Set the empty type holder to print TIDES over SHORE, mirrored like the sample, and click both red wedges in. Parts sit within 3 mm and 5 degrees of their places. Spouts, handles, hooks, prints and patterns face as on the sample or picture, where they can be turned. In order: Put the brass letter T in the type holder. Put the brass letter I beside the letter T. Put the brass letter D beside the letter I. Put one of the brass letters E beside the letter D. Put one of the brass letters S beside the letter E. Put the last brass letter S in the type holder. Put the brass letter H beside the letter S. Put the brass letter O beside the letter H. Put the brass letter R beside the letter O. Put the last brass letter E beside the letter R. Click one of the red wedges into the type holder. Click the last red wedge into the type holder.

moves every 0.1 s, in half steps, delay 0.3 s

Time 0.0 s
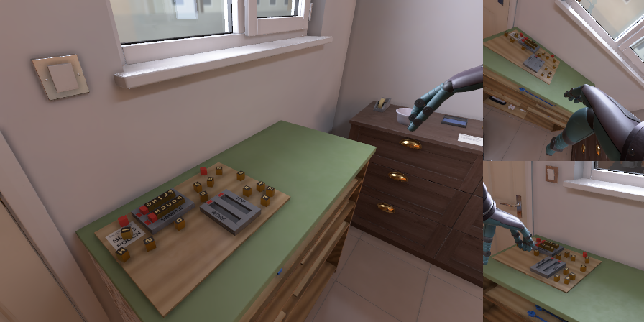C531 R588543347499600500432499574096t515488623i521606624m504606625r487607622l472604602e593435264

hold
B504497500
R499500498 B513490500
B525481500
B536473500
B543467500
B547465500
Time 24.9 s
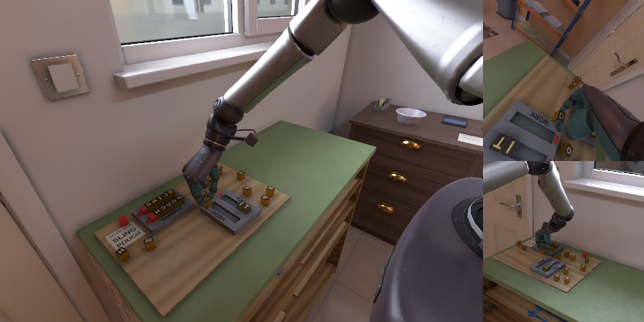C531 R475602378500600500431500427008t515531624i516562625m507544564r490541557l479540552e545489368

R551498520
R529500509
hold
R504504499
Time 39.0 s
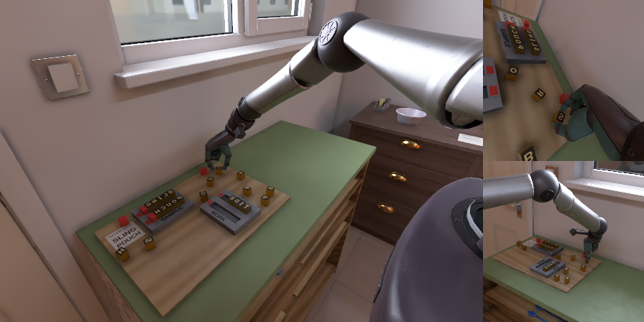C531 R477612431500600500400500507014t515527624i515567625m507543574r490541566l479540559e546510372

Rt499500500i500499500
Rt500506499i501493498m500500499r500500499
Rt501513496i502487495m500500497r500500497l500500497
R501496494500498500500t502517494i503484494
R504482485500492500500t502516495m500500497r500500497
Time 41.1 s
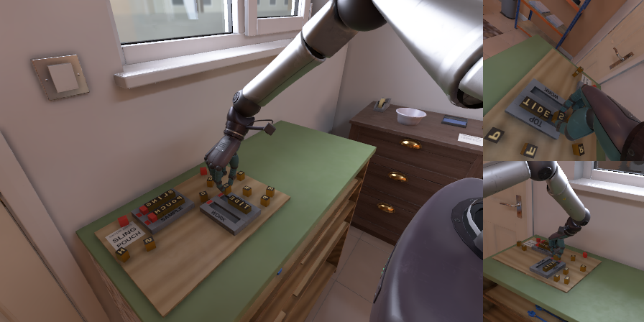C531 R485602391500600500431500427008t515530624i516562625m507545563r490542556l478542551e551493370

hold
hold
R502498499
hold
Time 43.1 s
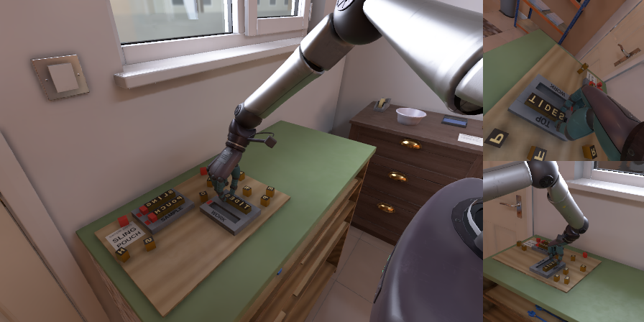C531 R486611390500600500431500428008t515530624i516562625m507545563r490542556l478542551e551498372

R500486497i500503499
R500474497t500501500i500499500
R498464497t500497500i500505500m500499505r500500503l501499504
R493464493501502502500t500496500m500498507r500499504l500499503
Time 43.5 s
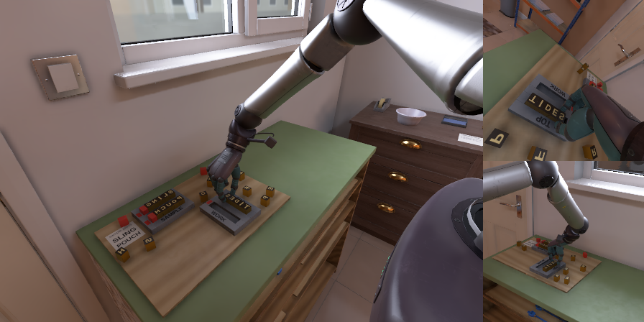C531 R486611390500600500431500428013t515527624i516565626m507545563r490542556l478542551e551498372

R476472480501504502500m499498507r500500505l501498506
R456484463500506500500m499500506r500499505l500499503
R428494441500510500500r500500503l500500503
R404498421500512500500r500500502l500500502
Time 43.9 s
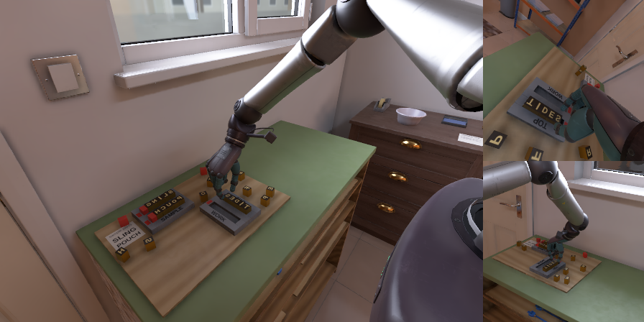C531 R485606390500600500431500428017t515524624i515569626m507543567r490542559l478541553e551494371

R388500405500514500500m500501502r500500502
R379498399501514502500l501500501
R375498397501516502500i499500500l501500501
R376498399501516502500r500499501
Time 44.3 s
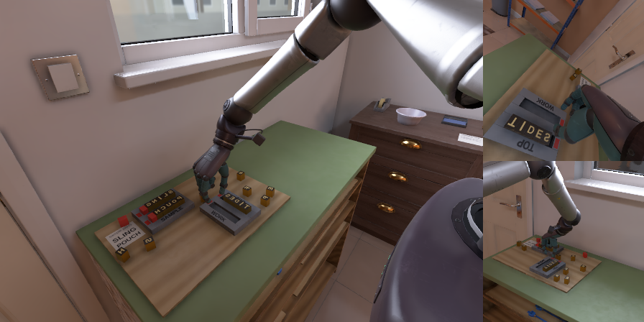C531 R476605382500600500427500431020t515523624i516571626m506543573r490541563l478540558e546492369

R385498405500516503500
R398502415500514503500r500499501
R424508434
R448514454501506502500
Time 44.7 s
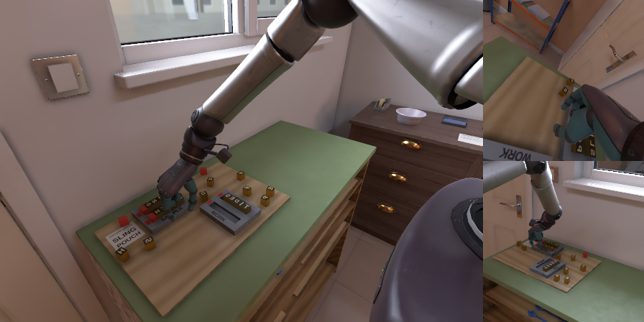C531 R455605366500600500422501438020t515522624i515571626m506544574r490541565l479539559e533491364

R473516475
R489512488500502500500
R499508498
R502502499
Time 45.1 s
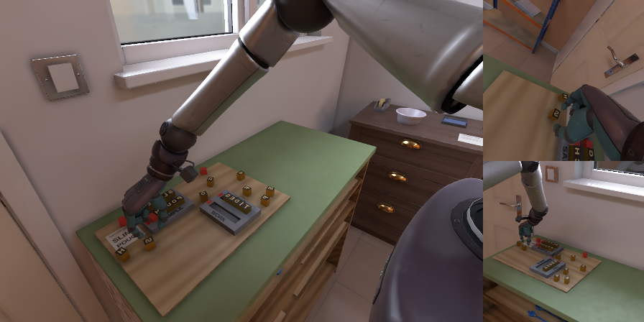C531 R441606354500600500418500443020t515522624i515571626m506544574r490540566l479539559e523492359

hold
hold
R504512499
R504524499t500504501i500496500
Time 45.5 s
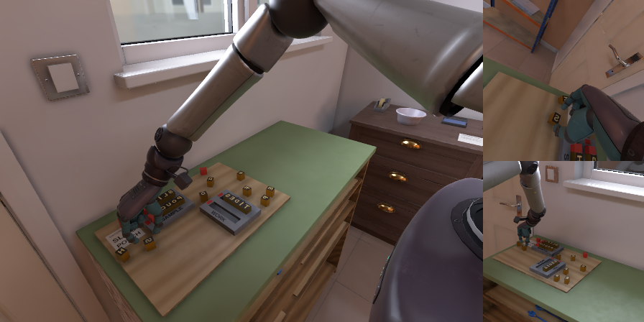C531 R439608352500600500417500444020t515522624i515571626m506544574r490540566l479539559e521494359

R504528499t501503500i501494499
R504524499t500504500i500494500
Rt500505500i500495500
R502506499i500496500
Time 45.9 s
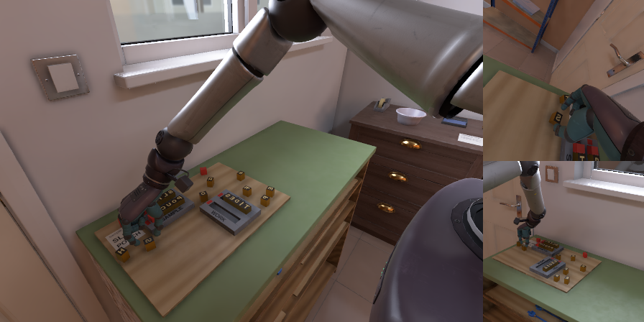C531 R440610352500600500417500444017t515524625i515569626m506544574r490540566l479539559e521495359

Rt500504500i501494500
R502500499t500501500i500498500
Rt500507498i500493498m500500499r500500499
Rt501514496i502487495m500500497r500500497l500500497
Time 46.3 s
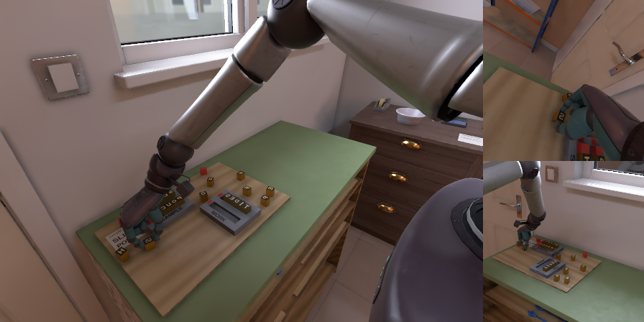C531 R440613352500600500417500443010t515529625i515564626m506544574r490540566l479539559e521497359

Rt502518494i503484494l501500497
R503496500500502500500m500500497r500500497
R508482501501510502500i502483494m500500497r500500497l501501498e505478497
R515464504501522502500m500500497l500500498
R529448509501542502500m500500497r500500497l500500498
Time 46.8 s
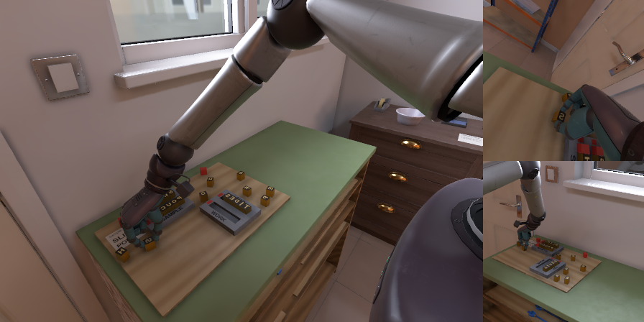C531 R440613352500600500417500444008t515530624i516562625m506544572r490540564l479540557e521498359

R542440514500564500500
R556454519498586501500m500500497r500501497l500501498
R564472521500602503500
R571488523500610503500m500500497r500501498l500501498
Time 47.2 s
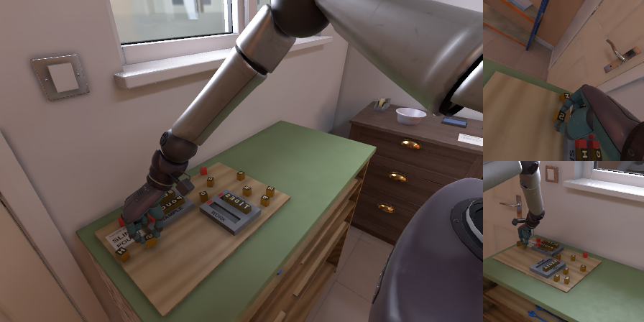C531 R441609353500600500412500453008t515530624i515562625m506544568r490540560l479540554e523492359

R575496525500612500500e537478508
R575498525500614500500m500501497r500501499l500501499
R575498525502614499500
R573498524503614500500
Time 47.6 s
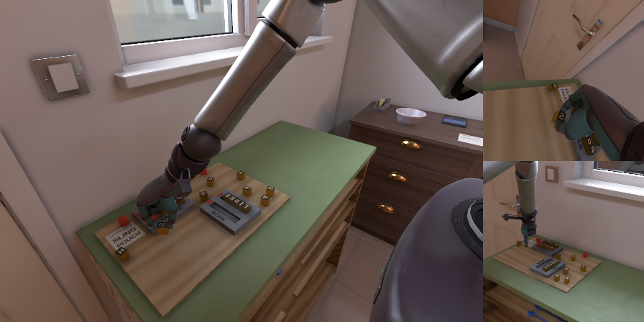C531 R450603356499600500400499503008t515530624i515562625m506544565r490541558l478541552e532481359

R573498524503614500500r500501499e487504495
R572498525501614502500e482510496
R572498525500614500500e478514496
R572498525500614500500e476516497
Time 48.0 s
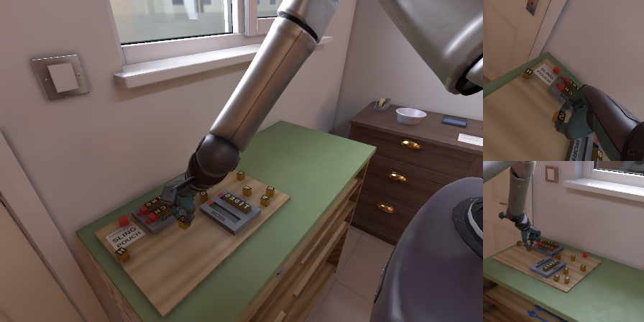C531 R462603360500600499422500563008t515530624i515562625m506545562r490542557l478542551e535480360

R572498525502614499500e478520501
R572500525502614499500
R571498523500612500500
R564498521500606500500
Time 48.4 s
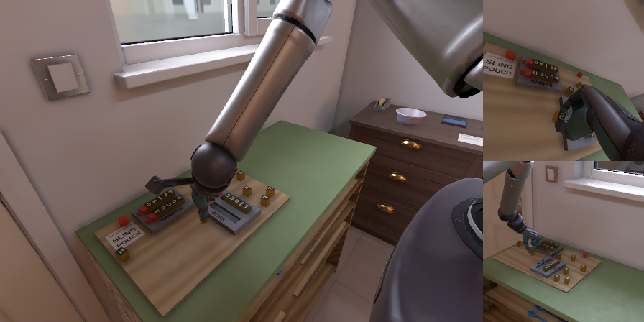C531 R474603365499600500476500597008t515530624i515562625m506545562r490542556l478542551e533481360

R557498518500594500500
R542500514500572500500
R530500511500550500500
R516500506500528500500
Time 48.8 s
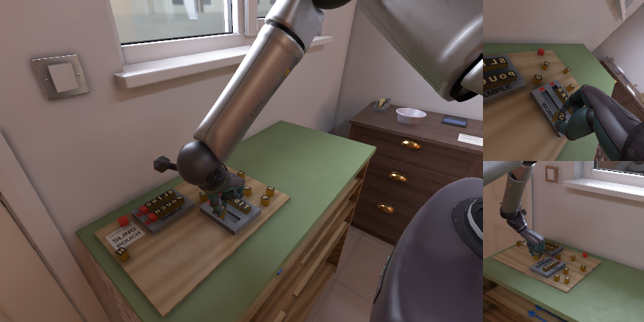C531 R485603369499600500538500593008t515530624i515562625m506545562r490542556l478542551e532484361

hold
hold
R503498500
hold
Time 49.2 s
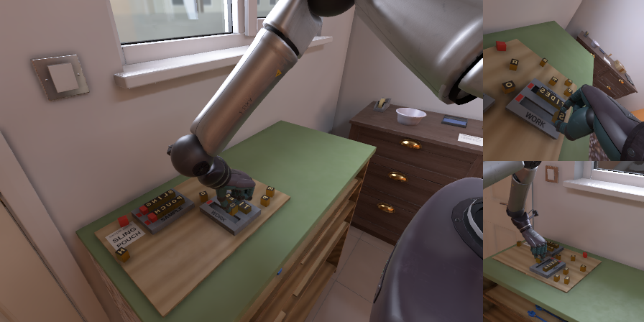C531 R491603371500600500567500574008t515530624i515562625m506545562r490542556l478542551e532487362

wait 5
R501498502
hold
hold
hold
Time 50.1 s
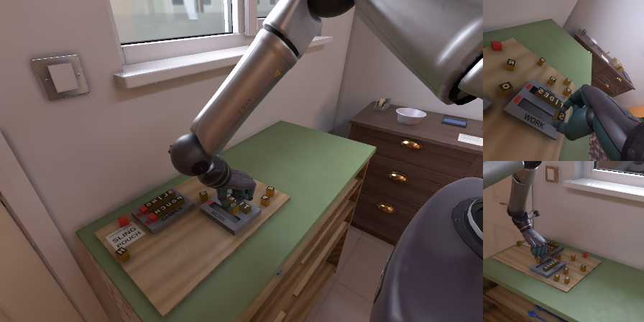C531 R491603371500600500568500573008t515530624i515562625m506545562r490542556l478542551e532487362

R505508497
R508516494
R507524493
R505528494
R505528497
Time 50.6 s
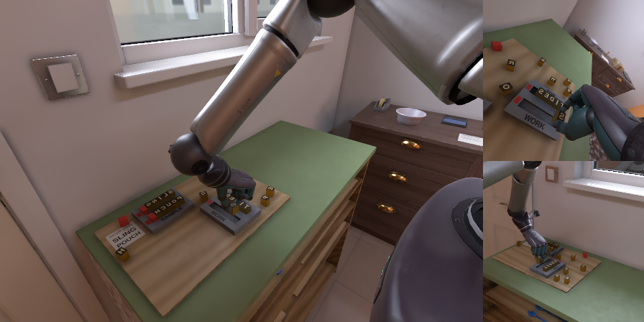C531 R491603371500600500568500573008t515530624i515562625m506545562r490542556l478542551e532487362

R507526495
R505520497
R503512498
hold
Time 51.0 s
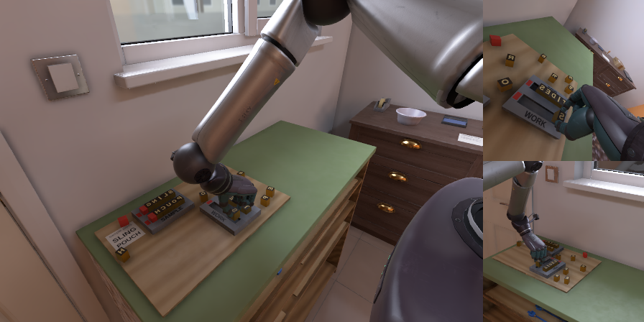C531 R492608370500600500568500573008t515530624i515562625m506545562r490542556l478542551e530491363

R502502499
hold
hold
hold
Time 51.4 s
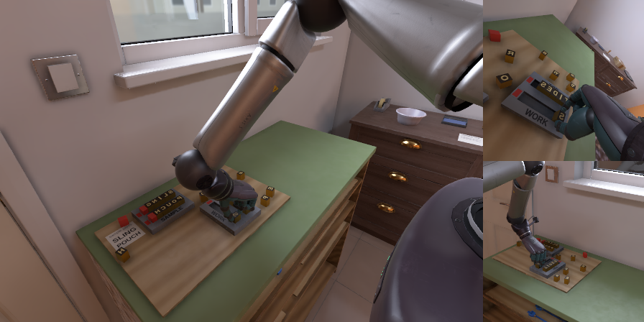C531 R492611370500600500568500573008t515530624i515562625m506545562r490542556l478542551e530492363

Rt500509498i501491498
Rt499500500i500499500
Rt500498500i500502500
R503494500t501496500i500504500
R503484500t501497500
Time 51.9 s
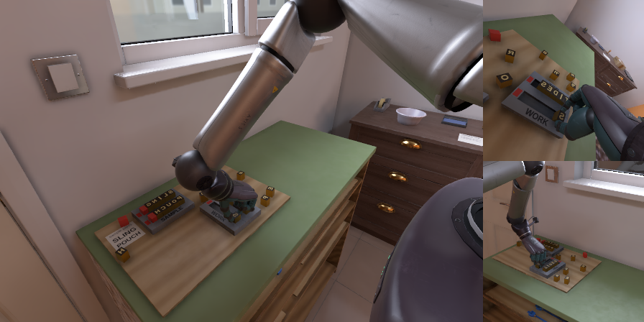C531 R492611370500600500568500573009t515530624i515562626m506545562r490542556l478542551e530492363

R502474499t500501500i500500499m500500501r500500501e513486501
R500466497t500496500i500505500m500500502r500498503l500500503
R494464495500494500500m500497505r500498506l501498505
R473472490500478500500m500498507r500499504l501497504
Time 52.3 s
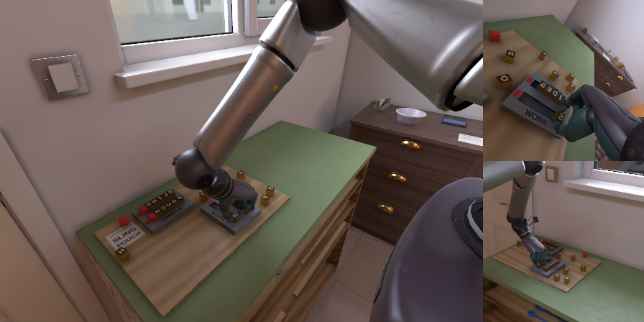C531 R492610370500600500568500573015t516526624i515566626m506545562r490542556l478542551e530492363

R449486480500458500500m500500506r500500503l501498504
R415494467500432500500m500501506r500500502
R388498457500412500500r500500502
R368498449500396500500r500500502l500500502
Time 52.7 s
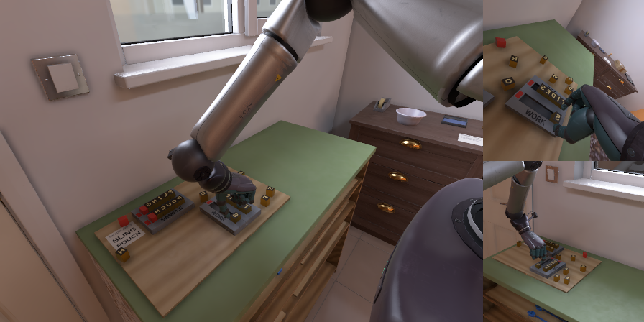C531 R490605369500600500563500577019t515523624i515571626m506543569r490540561l479539556e531488362

R358498446500388500500m500500501r500500502e454502474
R355498444500384500500m500500501r500500502e462504478
R355498444500384500500e468510483
R355498444500382500500
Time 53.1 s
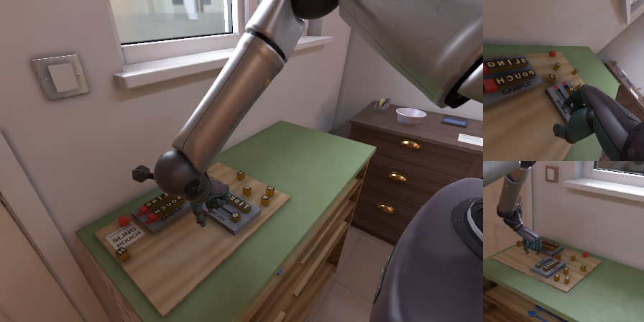C531 R472605362500600500519500598020t515522624i515571626m506544573r490540564l479539559e524487358

R357498444500384500500
R366500450501390502500
R381502454501404502500
R410508466501426502500e477526492
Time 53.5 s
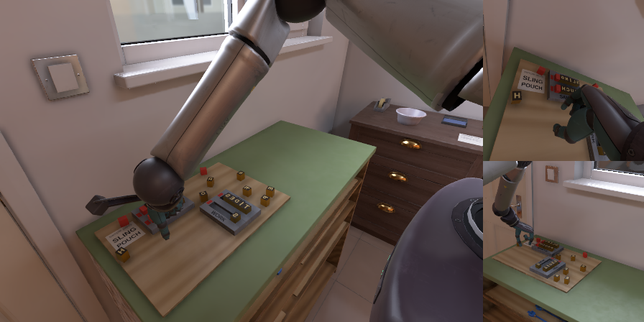C531 R445605352501600500448501586020t515522624i515571626m506544574r490540566l479539559e517488354

R438514475500448503500
R467516489500470503500
R487512495
hold
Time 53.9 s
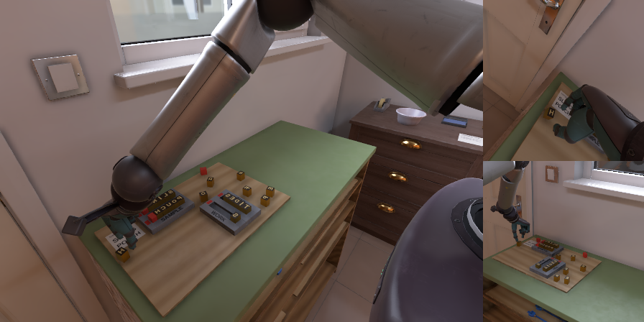C531 R429606346501600501417500556020t515522624i515571626m506544574r490540566l479539559e513490352

R500502500
hold
hold
hold
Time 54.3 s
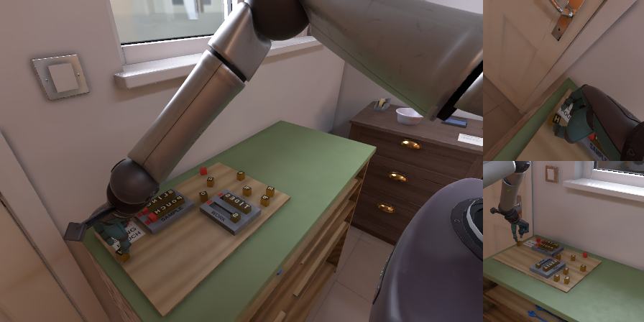C531 R426608345500600500412500548020t515522624i515571626m506544574r490540566l479539559e512493352

R504502499
R506506498500502500500
R508516497
R506522498t500504500i500496500
R504524499i500494499
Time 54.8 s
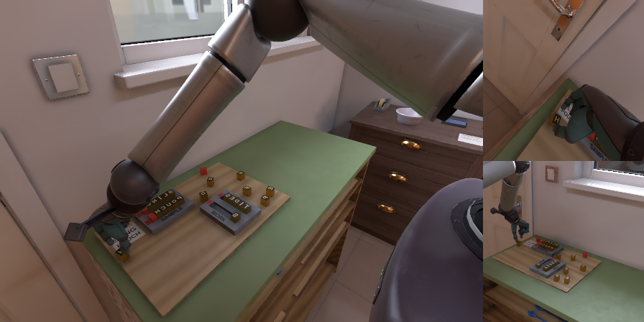C531 R426608345500600500412499548020t515522624i515571626m506544574r490540566l479539559e512494352

R503520500i500495500
Rt500504500i500495500
Rt499504500i500496500
Rt499504500i500494500
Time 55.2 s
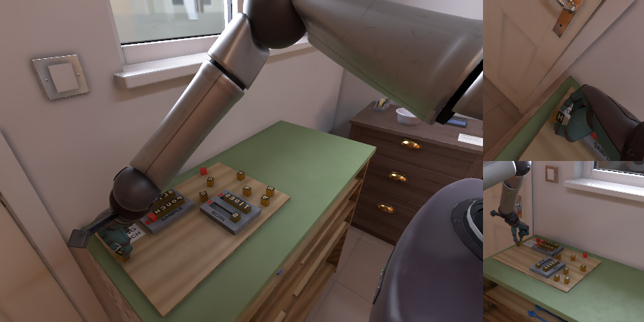C531 R426612345500600500412500548014t516526624i515567625m506544574r490540566l479539559e511496352

Rt500499500i500498500
Rt501506499i501493498m500500499l500500499
Rt502513496i502488495m500500497r500500497l500500497
Rt502518495i503484494l501500497
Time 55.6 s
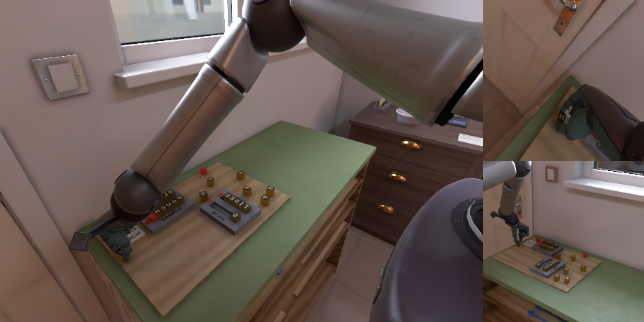C531 R426613345500600500413500548010t515528625i515563626m506544574r490540566l479539559e511498352

R504496499500502500500m500500497r500500497
R512482504500508500500i502484495m500500497r500500497l501501498
R523464508500516500500m500500497l500500498
R548442520500536500500m500500497r500500497l500500498
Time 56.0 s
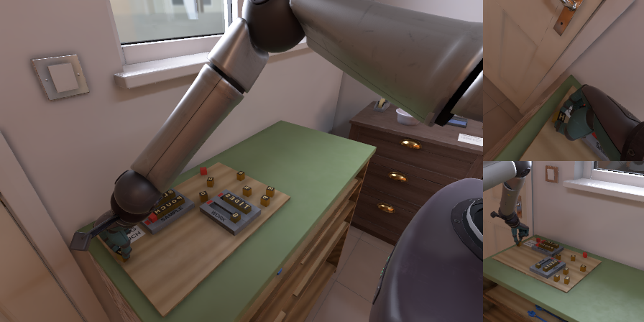C531 R426613345500600500413500549008t515530624i516561625m507544571r491540563l479539557e511498352

R572432532498558501500i503484494m500500497r500500497l500500498e537442508
R599444542498580501500e539450509
R616466552500596500500m500500497r499501498l500501498e533468511
R625484555500604500500
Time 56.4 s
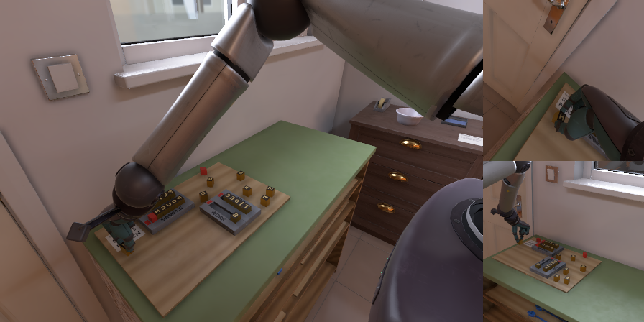C531 R431607347500600500419500559008t515530624i515561625m507544568r491540560l479539554e513494352

R629494558500608500500
R632498558500608500500m500501498r500501499l500501499
R634498557502608499500
R634498557502608499500
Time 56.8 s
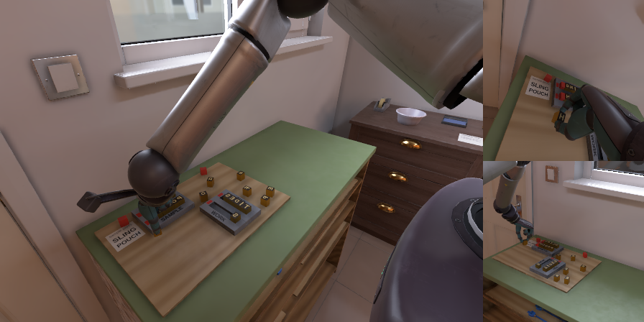C531 R448601355499600499459500591008t515530624i516561625m507544564r490541557l479540552e519487354

R631498556502608499500r500501499e537508525
R622498553500600500500
R610500547500590500500
R586500537499570498500
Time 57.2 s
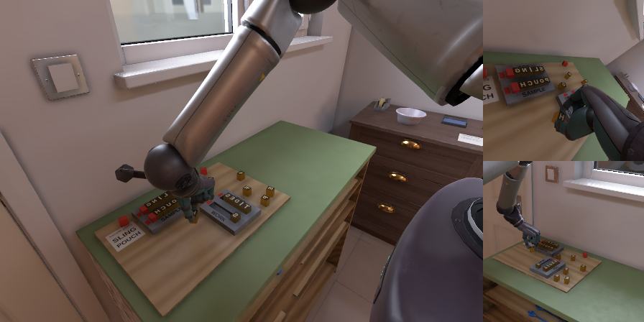C531 R469601364499600500519500598009t515530624i516561625m507545563r490542557l478541551e523485357

R559500524499548498500
R534500513499528498500
hold
R508504501
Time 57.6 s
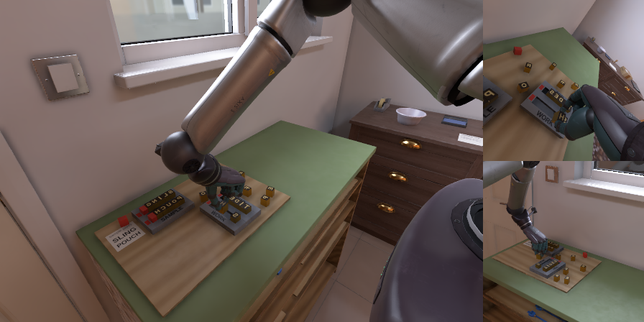C531 R486602372499600500562500579009t515530624i516561625m507545563r490542556l478541551e530486361

R504506499502500499500
R503506500
R502504499
R502502499
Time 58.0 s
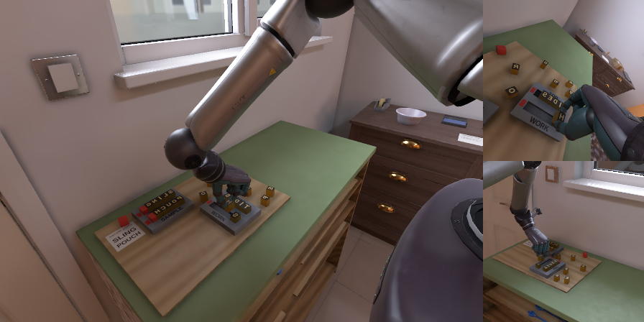C531 R488602373500600500569500573009t515530624i516561625m507545563r490542556l478541551e532487362

hold
hold
hold
R503506500500502500500t502517495i502485495r500501500
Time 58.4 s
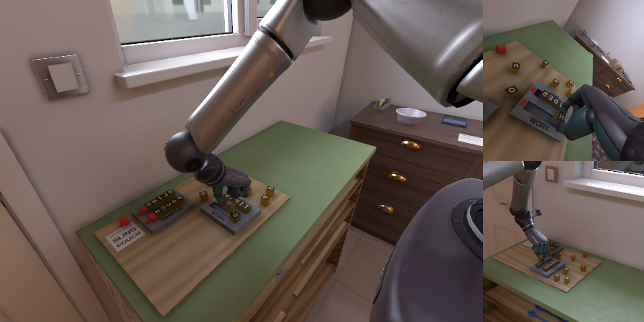C531 R489603373500600500568500573009t515530624i516561625m507545563r490542556l478541551e531488362

R504516502
R506524501
R504528499
R506528498
R505528497
R506520498
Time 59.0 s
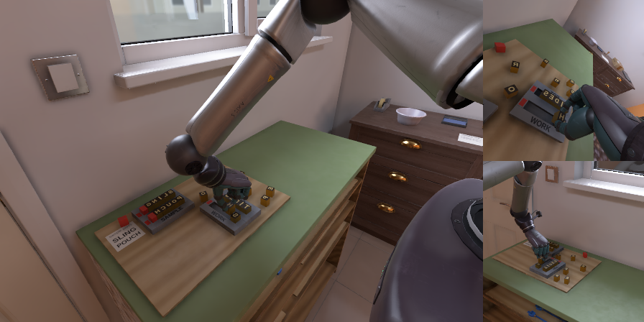C531 R489605373500600500569500573008t516530624i516561625m507545563r490543556l478541551e530489362

R505514497
hold
hold
hold
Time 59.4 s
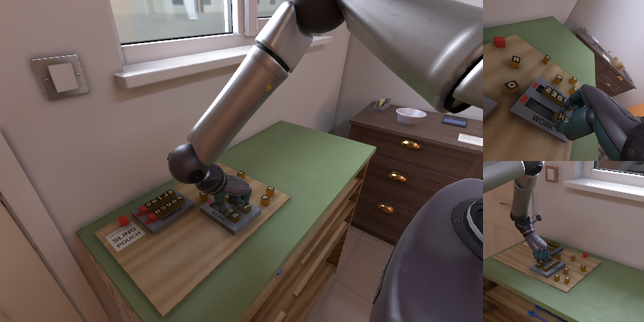C531 R489610373500600500569500573009t516530624i516561625m507545563r490543556l478541551e529493363

hold
Rt501509498i501492498
R503498500t499500500i500499500
Rt500498500i500502500
R503496500t500496500i500504500
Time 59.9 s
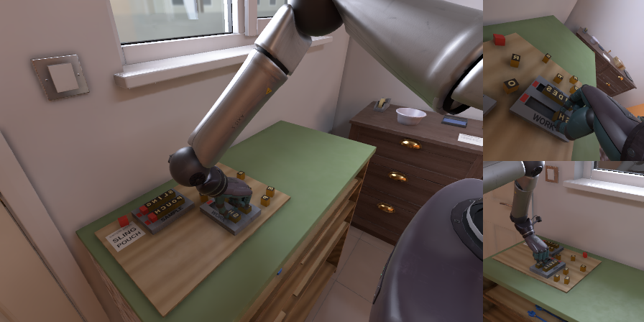C531 R489611373500600500569500573009t516530624i516561625m507545563r490543556l478541551e529493363

R502486499t500496500i500504500
R502474499t500501500i500499500
R500466500498502501500t500497500i500506500m500499505r500500503l501498502
R495464506498504501500m500498507r500498506l500498505
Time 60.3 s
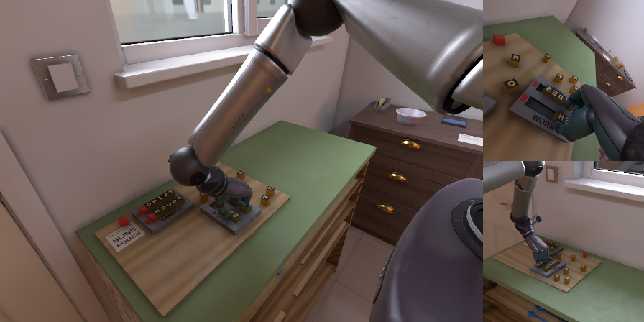C531 R490611373500600500569500573014t516526625i516565626m507545563r490543556l478541551e529493363

R482474523500510500500t499497500m500499504r500499503l500498505
R463484541500518500500m499500506r500497504l500500502
R438494564500530500500r500499505l501500502
R420498584501538502500m500500504
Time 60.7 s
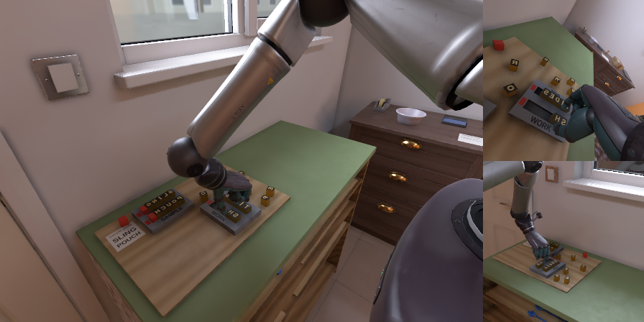C531 R489606374500600500570500572019t516523625i516570626m507543568r490542560l478539555e530490362

R413500592501542502500i499500500m500500502r500500502l500500502
R417502586501540502500r500500501l500500502
R436508568501532502500
R456512546501522502500
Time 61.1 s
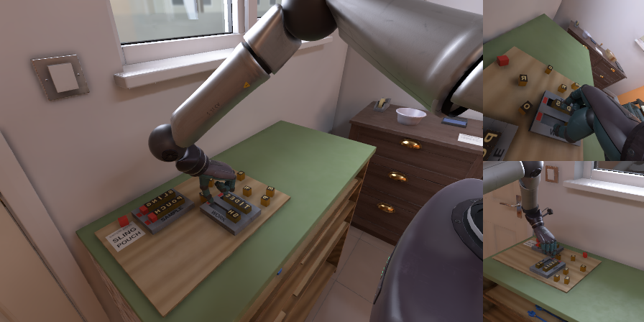C531 R478605384500600500581500559020t515523625i516572626m506543573r490540565l479539557e526495362

R479514525
R491510511
R499508506
R501502502
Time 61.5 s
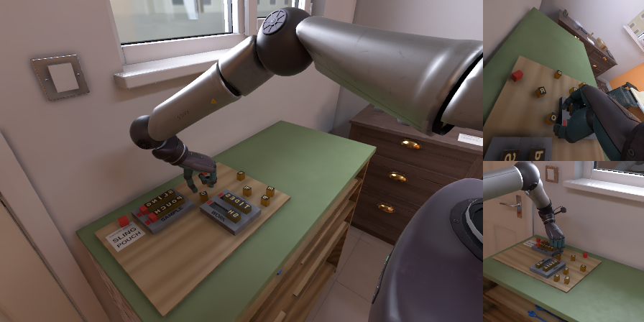C531 R468606395500600499590500544020t515523625i515572626m506543574r490540566l479539559e517508359

hold
hold
R502512499500502500500
R502524499t500501500i500497500
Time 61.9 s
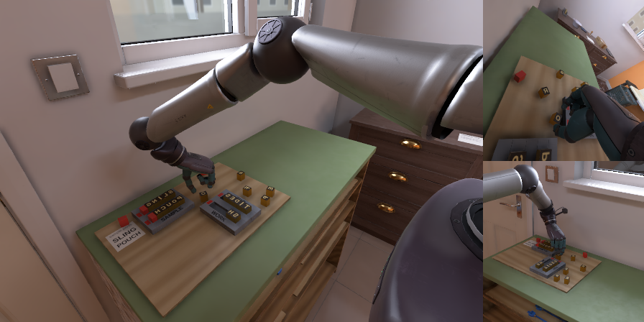C531 R467608396500600500590500543020t515523625i515572626m506543574r490540566l479539559e515511358

R503530498t501506499i501493499
R502524499t500504500i500496500
R502514499t500506499i500493499r500500499
Rt500499500i499500500r499500500
Rt500499500
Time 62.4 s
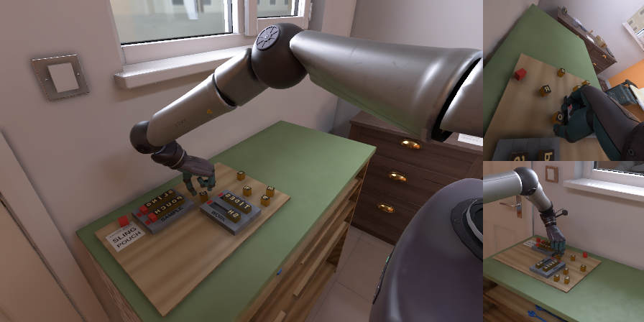C531 R467611396500600500591500543017t515524624i515569626m506543574r490540566l479539559e514513358

Rt499503500i500496500
Rt500504500
Rt500504500i501495500
Rt500502500i500497499
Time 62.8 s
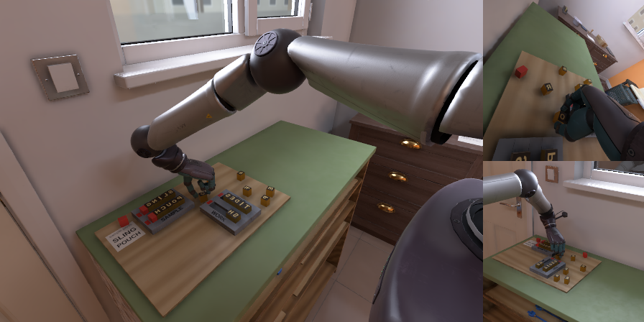C531 R467613396500600500591500542013t515527624i515566625m506543574r490540566l479539559e514515357

Rt501508498i501491497m500500498r501500498l500500499
Rt501515496i502485495m500500497r501500497l501500497
R503496498t502517495i503484495m500500497r500500497
R508482494500498500500t502517495i503484495m500500497r500500497l501501497
